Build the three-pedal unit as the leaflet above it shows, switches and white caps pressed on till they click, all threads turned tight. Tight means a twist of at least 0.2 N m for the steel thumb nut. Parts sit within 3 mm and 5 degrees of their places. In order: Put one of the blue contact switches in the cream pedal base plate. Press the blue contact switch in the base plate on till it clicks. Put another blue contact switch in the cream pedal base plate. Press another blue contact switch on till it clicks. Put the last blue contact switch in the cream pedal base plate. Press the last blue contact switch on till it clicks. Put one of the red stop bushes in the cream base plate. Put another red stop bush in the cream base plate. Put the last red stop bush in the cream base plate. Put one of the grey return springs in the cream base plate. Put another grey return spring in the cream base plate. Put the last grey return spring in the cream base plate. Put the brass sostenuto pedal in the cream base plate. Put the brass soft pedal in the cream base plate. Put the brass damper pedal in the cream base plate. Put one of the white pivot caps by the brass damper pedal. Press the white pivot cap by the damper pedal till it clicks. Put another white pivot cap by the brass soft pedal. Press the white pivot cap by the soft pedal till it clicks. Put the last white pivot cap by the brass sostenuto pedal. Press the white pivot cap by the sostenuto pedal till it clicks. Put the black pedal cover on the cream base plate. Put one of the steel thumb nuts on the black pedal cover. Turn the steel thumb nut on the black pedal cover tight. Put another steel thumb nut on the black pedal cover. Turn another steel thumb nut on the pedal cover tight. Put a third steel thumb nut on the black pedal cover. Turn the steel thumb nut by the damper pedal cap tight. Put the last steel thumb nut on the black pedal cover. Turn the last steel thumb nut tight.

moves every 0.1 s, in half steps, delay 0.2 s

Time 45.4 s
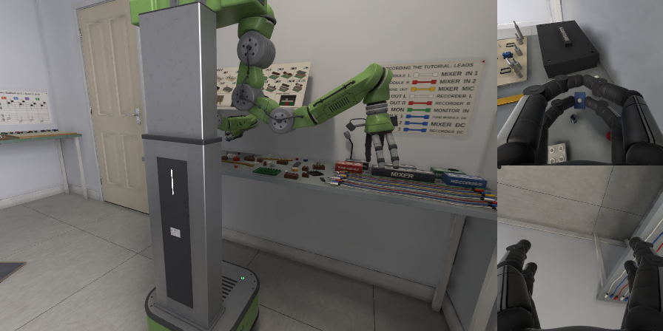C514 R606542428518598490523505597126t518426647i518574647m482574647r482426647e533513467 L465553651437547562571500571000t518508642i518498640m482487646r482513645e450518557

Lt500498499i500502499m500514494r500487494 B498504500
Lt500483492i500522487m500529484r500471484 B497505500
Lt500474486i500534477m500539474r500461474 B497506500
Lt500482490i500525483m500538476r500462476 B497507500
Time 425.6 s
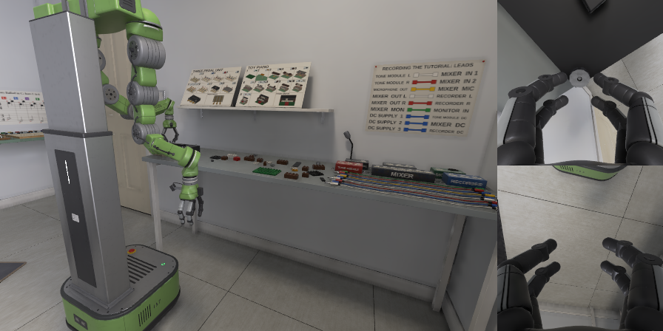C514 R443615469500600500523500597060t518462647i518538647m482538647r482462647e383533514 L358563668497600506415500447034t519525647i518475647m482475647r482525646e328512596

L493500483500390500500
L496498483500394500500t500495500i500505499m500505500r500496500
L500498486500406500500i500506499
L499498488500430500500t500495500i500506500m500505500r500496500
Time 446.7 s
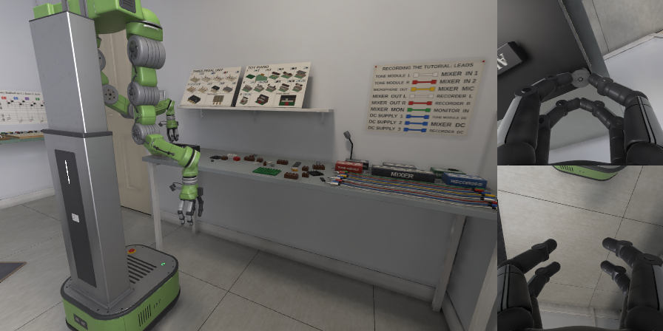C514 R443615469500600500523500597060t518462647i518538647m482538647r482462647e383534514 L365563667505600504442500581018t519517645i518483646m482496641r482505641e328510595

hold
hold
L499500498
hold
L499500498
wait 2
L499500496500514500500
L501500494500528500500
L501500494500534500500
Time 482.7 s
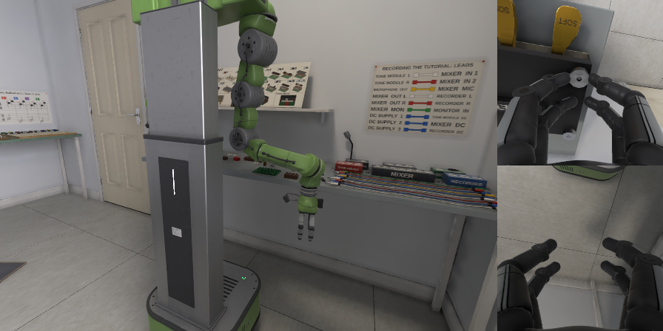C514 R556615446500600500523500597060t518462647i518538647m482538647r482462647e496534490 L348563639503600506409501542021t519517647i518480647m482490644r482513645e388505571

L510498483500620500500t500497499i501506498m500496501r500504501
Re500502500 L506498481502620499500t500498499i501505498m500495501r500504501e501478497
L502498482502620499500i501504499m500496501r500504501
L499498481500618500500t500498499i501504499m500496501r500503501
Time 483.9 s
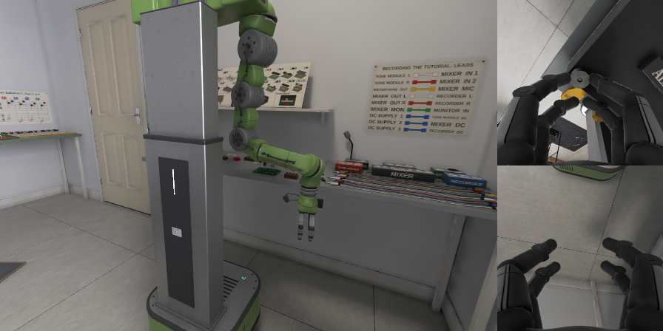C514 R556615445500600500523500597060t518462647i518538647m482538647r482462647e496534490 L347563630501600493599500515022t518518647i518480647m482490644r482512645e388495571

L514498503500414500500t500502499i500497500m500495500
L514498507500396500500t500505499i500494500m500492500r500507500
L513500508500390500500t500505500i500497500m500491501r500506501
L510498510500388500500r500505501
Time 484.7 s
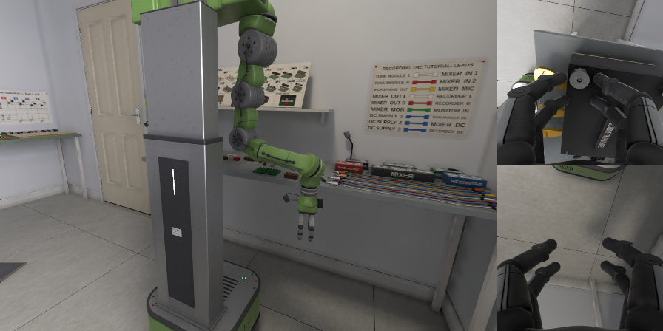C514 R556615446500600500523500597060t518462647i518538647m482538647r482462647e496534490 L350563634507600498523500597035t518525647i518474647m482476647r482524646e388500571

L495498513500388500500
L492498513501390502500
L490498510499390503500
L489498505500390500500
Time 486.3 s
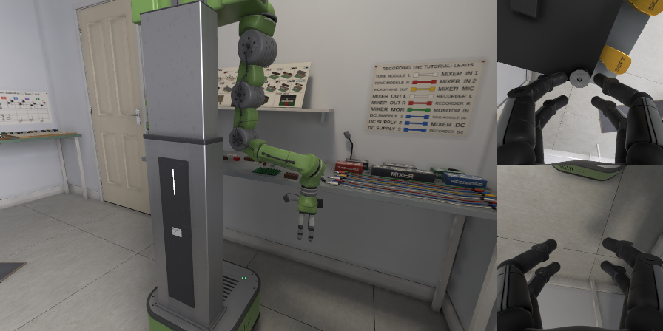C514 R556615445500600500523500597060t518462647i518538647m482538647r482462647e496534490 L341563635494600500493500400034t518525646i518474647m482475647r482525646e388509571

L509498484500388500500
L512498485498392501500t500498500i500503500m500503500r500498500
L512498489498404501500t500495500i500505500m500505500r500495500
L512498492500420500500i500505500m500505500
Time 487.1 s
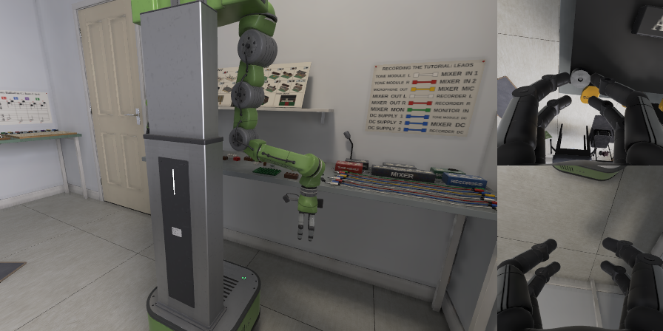C514 R556615446500600500523500597060t518462647i518538647m482538647r482462647e496534490 L345563630497600493594500466024t518520647i518480647m482481647r482520646e388511571

L502498499500506500500t500473487i500537479m500536479r500465480
L497496499501532502500m500526484r500474484
L492496503501564502500i500535482m500521489r500479489
L490496507501588502500t500478490i500532484m500518491r500482491
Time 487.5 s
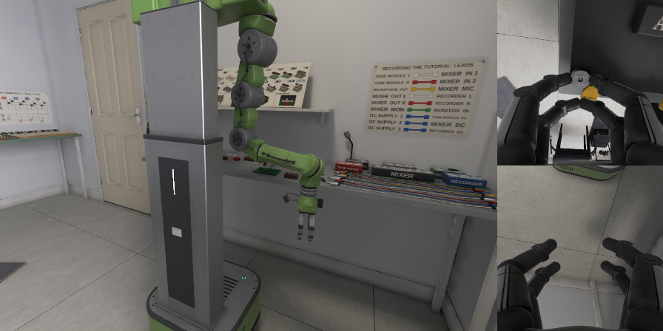C514 R556615446500600500523500597060t518462647i518538647m482538647r482462647e496534490 L344563630498600493594499465019t518518645i518482645m482495641r482506641e388511571

L490496510502604499500t500479491i500530486m500516492r500484492
L491496511502610499500t500481492i500527487m500514493r500486493
L493496512500610500500t500483493i500525489m500511494r500489494
Re500502500 L497496514501610502500t500485494i500522491m500509496r500491496e502488499
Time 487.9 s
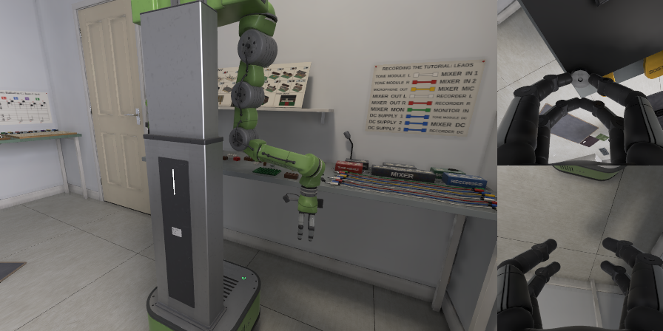C514 R556615445500600500523500597060t518462647i518538647m482538647r482462647e496534490 L342563632494600497549500413019t518517646i518482646m482495641r482506642e388511571

L500496514501612502500t500486495i500521492m500508497r500493497
L503496512500612500500t500487495i500519492m500506497r500494497
L506496513500610500500t500488496i500519493m500506498r500495498
L510498510500610500500t500489497i500517494m500504499r500496499
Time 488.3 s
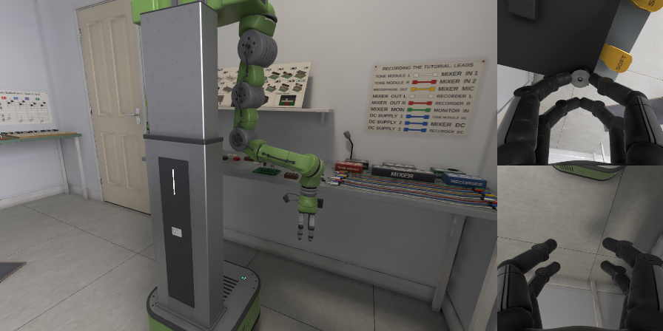C514 R556615446500600500523500597060t518462647i518538647m482538647r482462647e496534490 L342563636493600502469500405020t519518646i518482646m482495642r482506642e388509571

L511496509500610500500t499491497i500515495m500502499r500498499
L513498505500610500500t499492497i500513496m500500499r500499500
L514498503500612500500t499495498i500510497m500497501r500503501
L516498499500612500500t500497499i500508498m500495502r500505502
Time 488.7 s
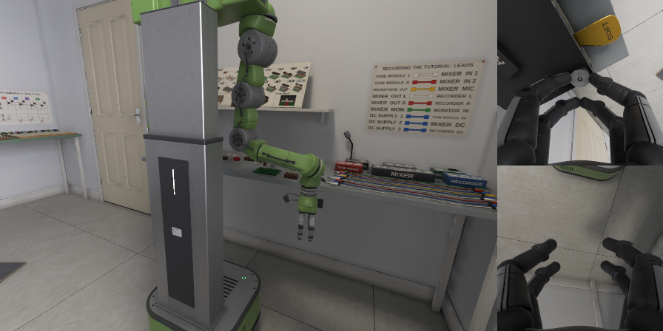C514 R556615446500600500523500597060t518462647i518538647m482538647r482462647e496534490 L344563639497600506409500458020t519517646i518481647m482494643r482507643e388507571

L517498496500612500500t500498499i500506498m500494502r500506502
L514498493500612500500t500499500m500495502r500505502
L513498491500612500500t500498499r500503501
L513498487500610500500t500496498i501511496m500503499r500498499
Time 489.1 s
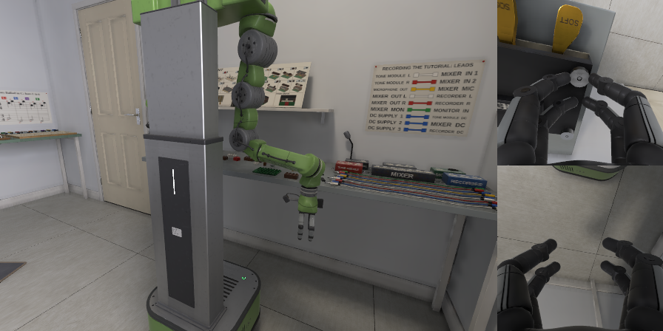C514 R556615446500600500523500597060t518462647i518538647m482538647r482462647e496534490 L347563639502600506408500538021t518518646i518480647m482489644r482512645e388505571

L509498484500610500500t500495498i501513495m500505498r500496498
L506498484500610500500t500494498i501514495m500506498r500494498
L502498482500612500500t500491497i501518493m500508497r500492497
L499498481500612500500r500493497
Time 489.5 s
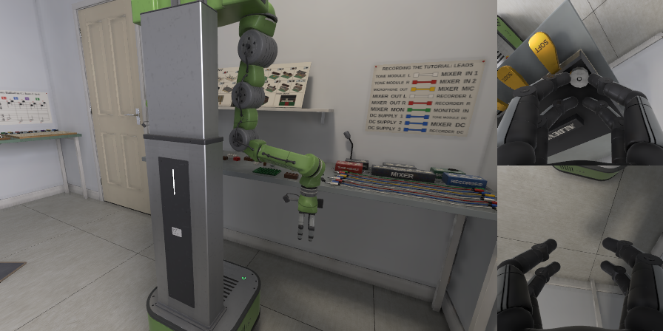C514 R556615445500600500523500597060t518462647i518538647m482538647r482462647e496534490 L350563637506600503465500594021t518517646i518480647m482491644r482511644e389503570

L498498482500612500500t500492497i501516494m500503498r500496498
L493496483500612500500t500494498i501514496m500500499r500499500
L490496485498610501500t500495498i501512496m500499500r500501500
L487498487498610501500i501511497m500498501r500502501
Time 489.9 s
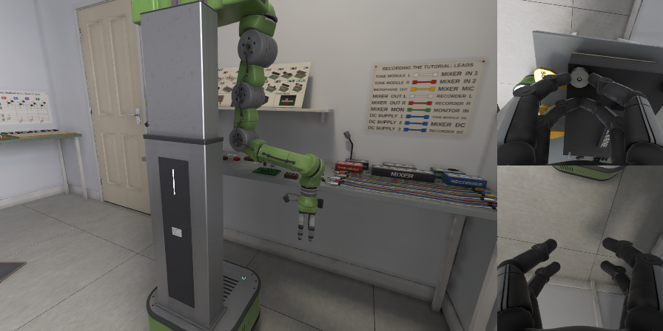C514 R556615445500600500523500597060t518462647i518538647m482538647r482462647e496534490 L350563633507600498536499593020t518517646i518481646m482494643r482507643e389500570

L486498490500610500500t500496499i500508498m500499501
L487496492500598500500t500498500i500503499m500501500r500499500
Re502500499 L489498495501574502500t500501500i500499500m500500499r500499500e502482499
L499498498501514502500r500500499e500490500
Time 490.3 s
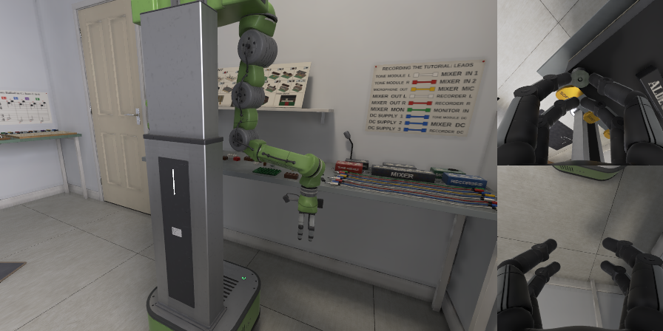C514 R556615445500600500523500597060t518462647i518538647m482538647r482462647e496534490 L347563630502600493596500529021t518518646i518481647m482492643r482509643e388496570

L507498500500454500500t500501500i500498500m500498500r500502500
L512498504500414500500t500502500i500497500m500497500r500503500
L513498505500396500500t500506500i500494500m500491502r500509502
L513498508500390500500t500506500i500496500m500488503r500512503
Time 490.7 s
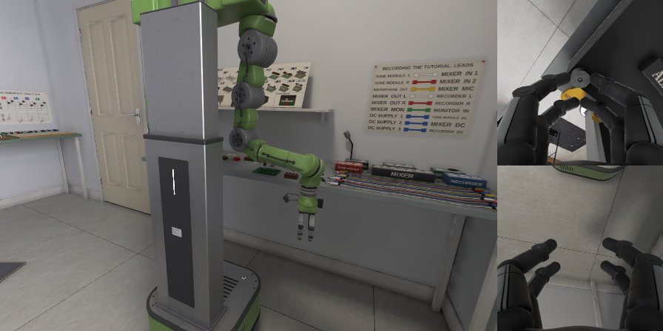C514 R556615446500600500523500597060t518462647i518538647m482538647r482462647e496534490 L347563631502600494595500532025t518520647i518479647m482492642r482509643e389495570

L511498509502388499500t500503500m500488503r500512503
L509498513502390499500m500491502r500509502
L505500514500390500500
L500498514500388500500m500497501
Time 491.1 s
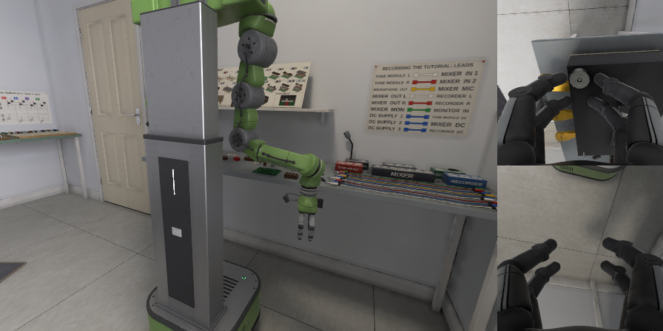C514 R556615446500600500523500597060t518462647i518538647m482538647r482462647e496534490 L350563633506600497542500591034t518525647i518475647m482480645r482521646e389498570

L497498514500388500500
L495498513500390500500r500501500
L492498510500390500500m500499500
L488498508501390502500
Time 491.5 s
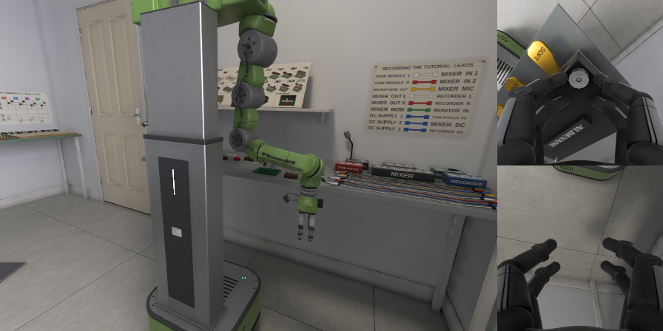C514 R556615446500600500523500597060t518462647i518538647m482538647r482462647e496534490 L350563637506600503462500592034t518525647i518475647m482476646r482524646e388502571

L487498506501390502500
L485498503500388500500
L486498500500388500500
L486498497500390500500
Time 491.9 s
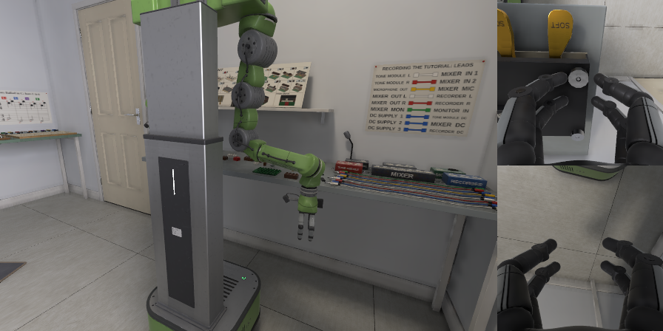C514 R556615445500600500523500597060t518462647i518538647m482538647r482462647e496534490 L347563639502600506406500535034t518525647i518475647m482475646r482525646e388505571

L487498495502390499500
L486498490501390502500
L488498486500390500500
L492498484500388500500
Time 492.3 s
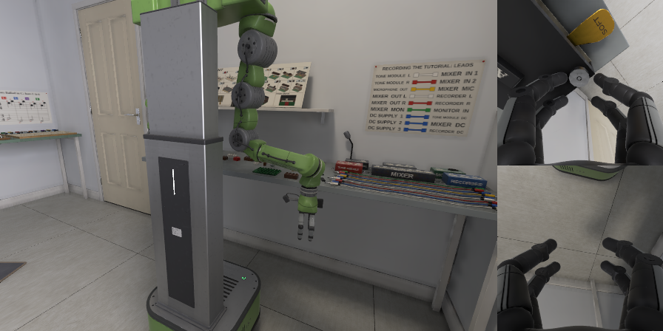C514 R556615446500600500523500597060t518462647i518538647m482538647r482462647e496534490 L343563639497600506411500455034t518525647i518475647m482475646r482525646e388507571

L493498483500388500500
L496498483500390500500
L500498483500390500500
L505498482500390500500
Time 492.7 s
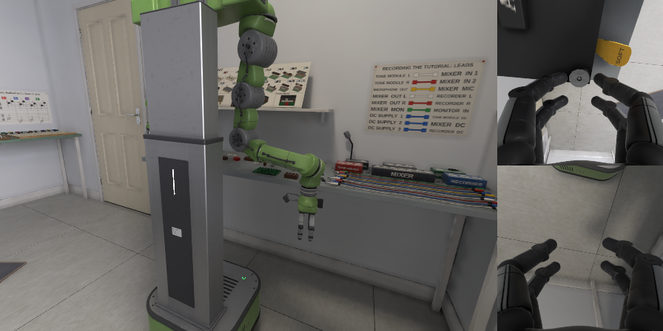C514 R556615445500600500523500597060t518462647i518538647m482538647r482462647e496534490 L341563636493600502473500404034t518525647i518475647m482475646r482525646e388509571

L508498483500390500500
L509496484500388500500
L510498486500392500500t500497500i500504500m500502500r500498500
L512498489500404500500t500495500i500506500m500505500r500495500
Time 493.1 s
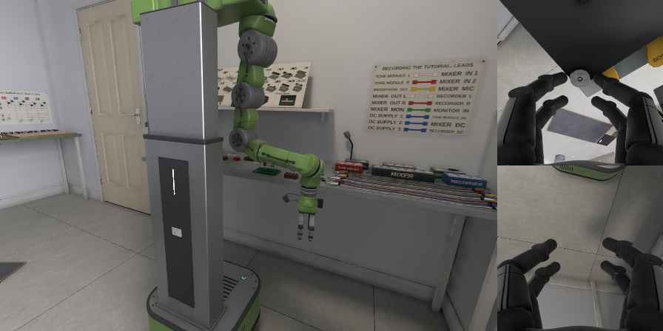C514 R556615446500600500523500597060t518462647i518538647m482538647r482462647e496534490 L342563632494600497552500414034t518525647i518475647m482475646r482525646e388510571

L512498492500420500500t500495500
L507498496500454500500t500495500i500505500m500505500r500495500
L503498498500484500500t500499500i500501500m500502500r500499500
Lt500489496i500517494m500515495r500485495
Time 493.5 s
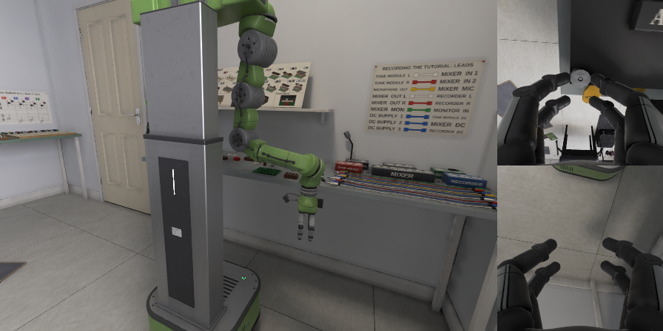C514 R556615446500600500523500597060t518462647i518538647m482538647r482462647e496534490 L344563630498600494593500464024t518520647i518480647m482479646r482521646e388511571

Lt500479490i500532484m500529486r500471486
L501498497500506500500t500475487i500537479m500532482r500467482
L497496499500532500500t500478490i500532483m500518490r500482490
L494496502501564502500t500480492i500530486m500514494r500486494
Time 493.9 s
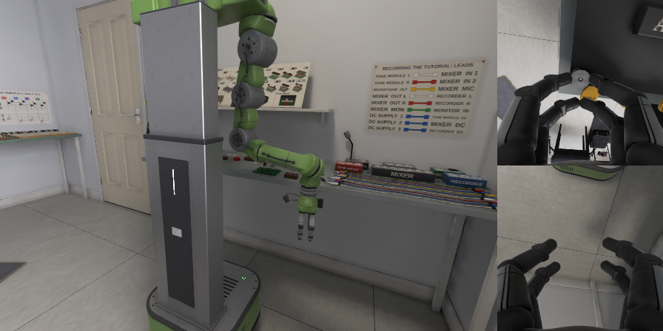C514 R556615446500600500523500597060t518462647i518538647m482538647r482462647e496534490 L344563630498600493594500466019t518518646i518482646m482495641r482505641e388511571

L492496506501590502500t500482493i500528487m500512495r500488495
L491496508500604500500t500483494i500526489m500510496r500490496
L492496510500610500500t500485495i500523491m500507497r500493497
L493496512500612500500t500488496i500519493m500504499r500496499
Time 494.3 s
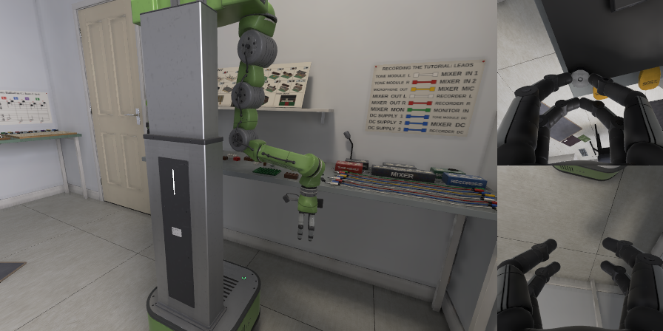C514 R556615446500600500523500597060t518462647i518538647m482538647r482462647e496534490 L343563632494600496565500424019t518517646i518482646m482494642r482505642e388511570

L497498514500612500500t500491497i500515495m500500501r500501500
Re500498500 L500498514500612500500t500494498i500512496m500497501r500503501e500486500
L505496514500612500500t500495498i500510497m500495501r500505501
L508498512500612500500t500496499i500508498m500494502r500506502
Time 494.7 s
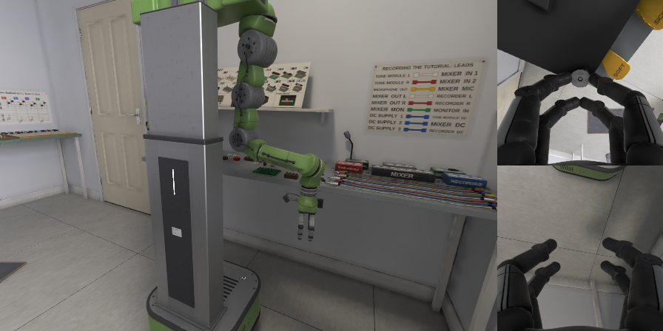C514 R556615446500600500523500597060t518462647i518538647m482538647r482462647e496534490 L341563635493600501488500401020t519518647i518482647m482493643r482507643e388510571

L510498510500612500500t500497499i500507498m500494502r500506502
L513498508500612500500i500506498m500495502
L515498504500612500500m500497501
L516498502500612500500t500496498i500508497m500500499r500499500
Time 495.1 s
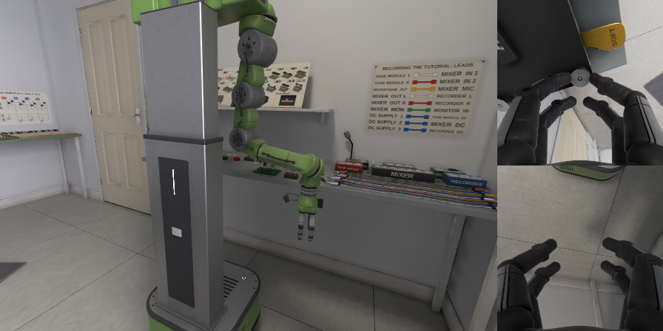C514 R556615445500600500523500597060t518462647i518538647m482538647r482462647e496534490 L343563638496600505419500442021t519518647i518481647m482487645r482513645e388508571

L516498499500612500500t500495498i500511496m500503498r500497499
L515496497500612500500t500494498i500512496m500505498r500496499
L515496494500614500500t499491497i500517494m500508497r500492497
L515496490500614500500t499490496i500519493m500509497r500492497
